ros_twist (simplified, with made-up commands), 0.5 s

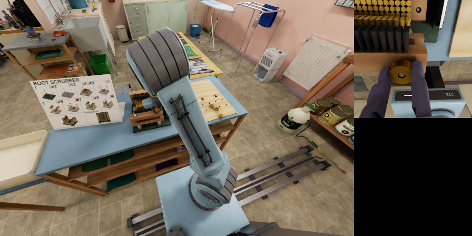R 497 103 147, 0 0 -100, 17 -98 0, 27. Base. Head -19 52. Camera 11 160 665, 59 -20 -78, -32 -95 0

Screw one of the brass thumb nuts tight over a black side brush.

twist: {linear: {x: -0.010, y: 0.000, z: 0.000}, angular: {x: 0.00, y: 0.00, z: -0.70}}
gripper: {position: 0.000}
cmd_vel: {linear: {x: 0.000, y: 0.000}, angular: {z: 0.000}}
head: {pan: 0.00, tilt: 0.00}
